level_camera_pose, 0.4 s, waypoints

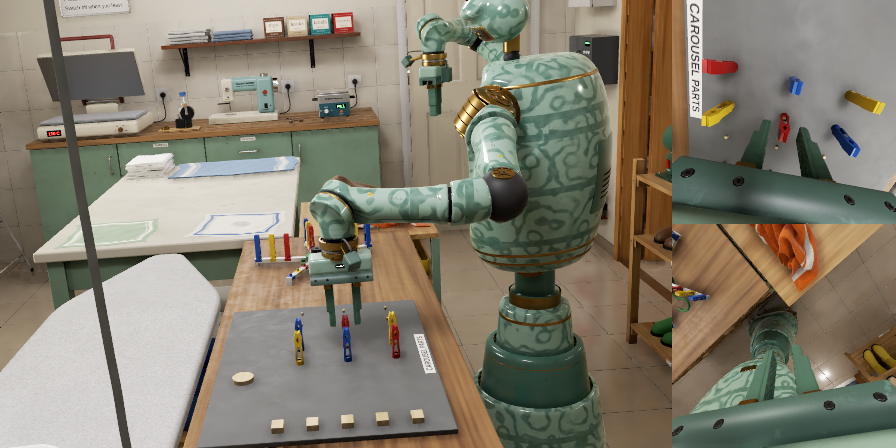R 250 269 2053, 0 100 0, 44 0 90, 21. L -19 531 1282, 1 100 0, -100 1 -3, 33. Base. Camera 598, -2 27 96, 100 7 0
R563567763500600500544500590021 L495633570501600500400501497033 B500500500

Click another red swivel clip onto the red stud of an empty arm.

L495638571501600500400501497033
